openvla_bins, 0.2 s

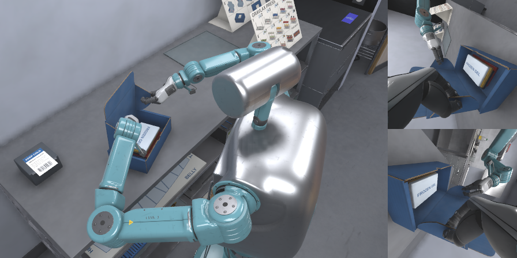R -193 -124 1298, -84 9 53, -34 66 -67, 6, tips 16 30 123, 20 42 122, 5 60 122. L -264 19 1160, -57 40 72, -31 71 -64, 2, tips 16 -30 123, 20 -41 122, 4 -52 121. Base. Camera 1040, 2 -68 -73

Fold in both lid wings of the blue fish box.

128 132 126 128 126 130 0 128 131 126 128 128 128 128 126 128 130 128 130 130 125 130 0 129 128 128 128 128 128 128 129 128 128 128 128
